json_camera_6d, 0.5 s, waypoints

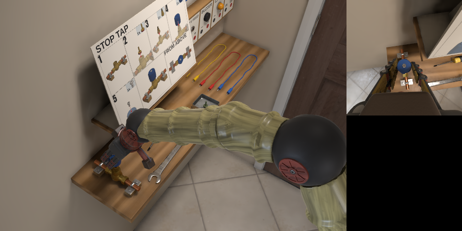R -177 122 1108, -38 35 85, 65 -55 52, 41. Camera 1040, 3 -67 -74
{"arm": {"position": [-0.177, 0.122, 1.108], "rotation": [-0.656, -0.754, 0.020, 0.651, -0.553, 0.520], "gripper": 0.041}}

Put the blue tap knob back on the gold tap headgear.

{"arm": {"position": [-0.176, 0.128, 1.113], "rotation": [-0.657, -0.754, 0.017, 0.648, -0.553, 0.523], "gripper": 0.030}}
